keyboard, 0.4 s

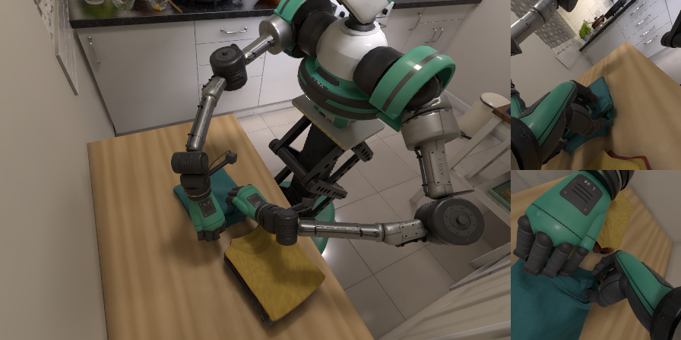R -54 659 353, -15 96 24, 56 28 -78, 30, tips 16 23 125, 21 69 126, 4 66 125, -13 67 121, -28 69 109. L 38 662 420, -23 93 29, 55 36 -75, 25, tips 15 -27 125, 21 -67 125, 4 -67 125, -13 -68 122, -28 -69 109. Base. Camera 1485, 8 76 64, 99 -11 0

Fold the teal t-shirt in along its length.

R> r8 s2 k5 l3 x2 L> d5 r6 s6 k3 l2 z2 middle 0 -1 0 ring 0 1 0
